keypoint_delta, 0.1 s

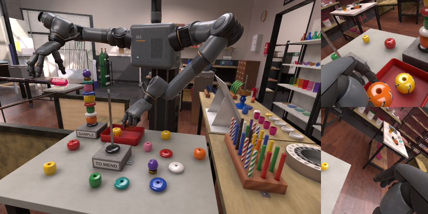R -472 93 729, 0 100 0, -43 0 -90, 96, tips 17 -13 122, 29 106 123, 6 107 125, -18 107 121. L -129 322 720, -24 94 24, 58 -6 81, 28, tips 17 -16 123, 26 -75 125, 6 -45 63, -14 -42 56. Camera 401, 1 31 95, 100 -3 0

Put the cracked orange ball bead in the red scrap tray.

L500533503491501488509499512t504480496i498521495m500500500r500500500
